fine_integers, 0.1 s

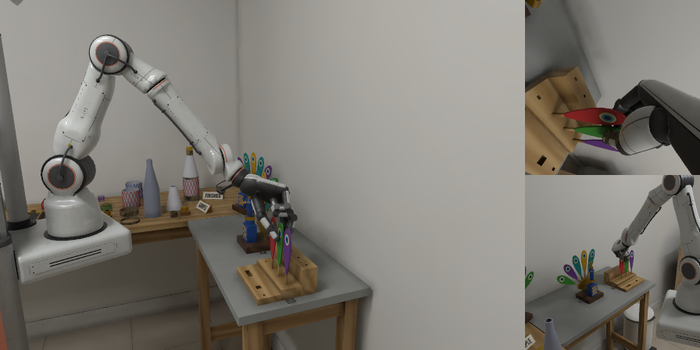R 494 -430 165, -22 -61 -77, 94 -34 1, 0, tips 21 57 177, 34 77 178, 9 77 178, -14 57 89, -30 57 80. Base. Camera -216 -1137 578, 66 72 -23, 74 -67 0
49421,-42975,16499,21555,15033,-7807,0,2108,5716,17697,3367,7724,17782,882,7663,17846,-1371,5713,8874,-2979,5665,7968,0,0,0

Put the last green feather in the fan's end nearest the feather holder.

49404,-43002,17010,21559,15024,-7793,0,2309,7892,16906,3172,6860,17439,790,6567,17344,-1371,5813,8474,-2979,5765,7668,5,2,0
